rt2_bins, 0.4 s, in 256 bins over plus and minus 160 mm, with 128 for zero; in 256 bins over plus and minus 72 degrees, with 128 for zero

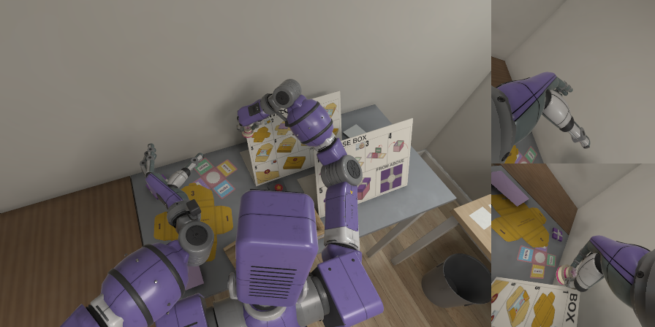R 635 -152 295, 34 -5 -94, 13 99 0, 12, tips 15 29 124, 15 66 125, 7 45 63, -10 43 56. L 428 104 526, 86 -50 -3, -50 -86 0, 96, tips 15 12 123, 21 -106 124, 4 -106 125, -13 -107 122. Base. Camera -8 86 1080, 53 -19 -83, -33 -94 0

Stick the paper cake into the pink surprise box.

0 135 168 71 128 128 127 255 128 128 128 128 128 128 128 128 128 128 128 128 128 128 128 128 128 128 0 128 128 128 128 128 128 128 128 128 128 128 128 128 128 128
